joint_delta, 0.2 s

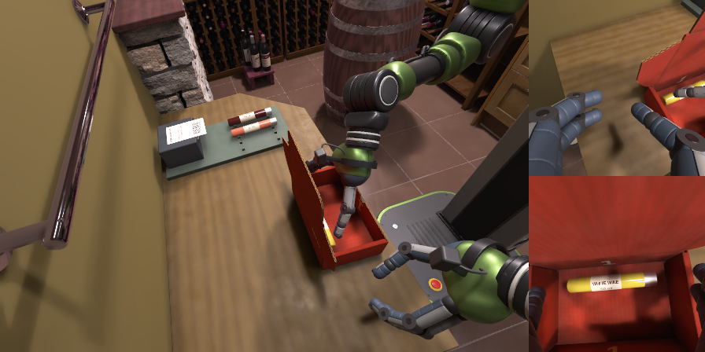R joints -19 6 93 31 -62 95, 597 -19 909, 49 -2 -87, -5 -100 0, 126, tips 0 -87 138, 12 86 138, -12 87 139. L joints 15 8 100 56 -102 44, 602 202 991, 64 -30 -71, -48 -88 -6, 32, tips 0 25 146, 12 -24 147, -12 -24 146. Torso joints 710. Base. Camera 750 266 1410, -8 -61 -78, -95 28 -12

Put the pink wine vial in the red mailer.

R572448585519448488500t500500500i500499501m500500500 L500500501499500501499t500500500i500500500m500500500 B500500500
